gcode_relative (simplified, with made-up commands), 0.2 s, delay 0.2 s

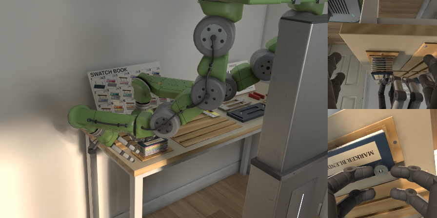R 450 210 51, 7 -2 -100, 28 96 0, 22, tips 19 -19 131, 18 19 131, -18 19 130, -18 -18 131. L 409 311 59, 2 -71 -70, 100 3 0, 126, tips 18 72 147, 18 -72 147, -18 -71 147, -18 71 147. Base. Camera -591 863 711, 74 -55 -39, -58 -82 4

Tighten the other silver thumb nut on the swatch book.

T1 G91 G1 X0.8 Y0.9 Z0.5 A-0.1 B0.0 C4.2 S21.8
